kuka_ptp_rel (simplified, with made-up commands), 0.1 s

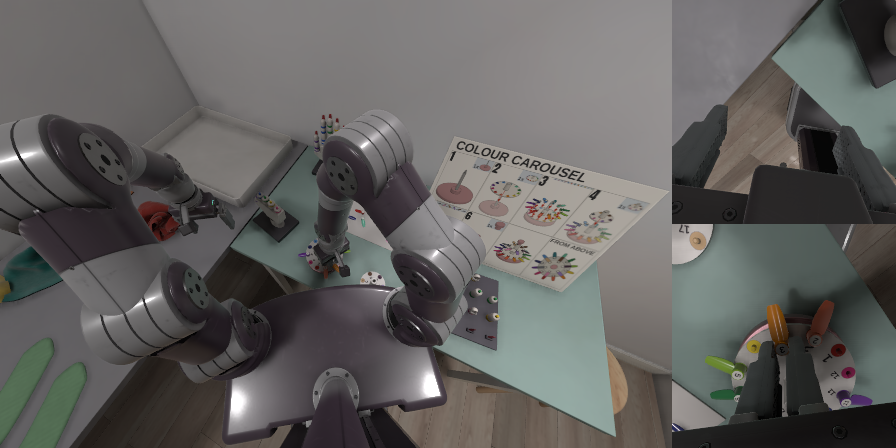R joints -37 18 27 126 0 8 11, 270 -33 62, 0 0 -100, -44 90 0, 11. L joints 19 9 19 111 0 40 -19, 378 300 183, 1 0 -100, 0 -100 0, 94. Torso joints 785. Base. Camera 8 -8 748, 50 -7 -86, -14 -99 0

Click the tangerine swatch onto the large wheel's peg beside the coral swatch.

R: PTP_REL {A1 0.01, A2 0.50, A3 0.32, A4 -0.25, A5 -0.07, A6 -0.57, A7 0.06}
R: GRIP(0.3)
